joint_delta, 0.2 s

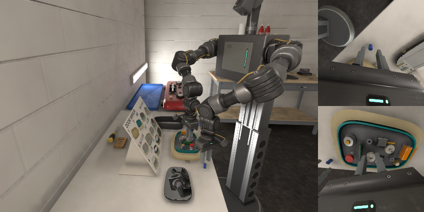R joints 82 -15 -123 72 -59 2 7, 459 63 74, 0 0 -100, -12 -99 0, 25. L joints 79 30 -119 96 -56 -13 74, 473 244 49, 0 0 -100, 99 17 0, 32. Torso joints 941. Base. Camera 981 870 625, -36 -87 -35, -92 38 0

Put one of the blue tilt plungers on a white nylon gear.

R483502509485491489484475 L498499500498501499499500 T501 B500500500
